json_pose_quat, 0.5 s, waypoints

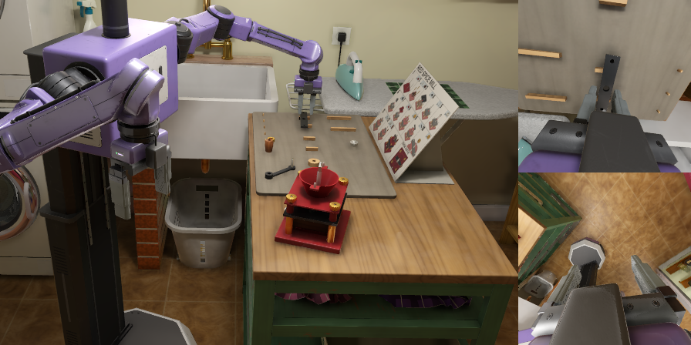R 351 -413 309, 0 0 -100, -21 -98 0, 94. L 359 697 65, 0 0 -100, -96 -29 0, 30. Base. Camera 823 -1181 851, -28 83 -48, 94 34 4
{"right": {"position": [0.351, -0.413, 0.309], "rotation": [0.000, -0.995, 0.104, -0.001], "gripper": 0.094}, "left": {"position": [0.359, 0.697, 0.065], "rotation": [0.001, 0.804, -0.595, 0.002], "gripper": 0.030}, "base": [0.000, 0.000, 0.000]}

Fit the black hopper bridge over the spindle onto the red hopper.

{"left": {"position": [0.357, 0.696, 0.056], "rotation": [0.000, 0.806, -0.592, 0.002], "gripper": 0.039}}
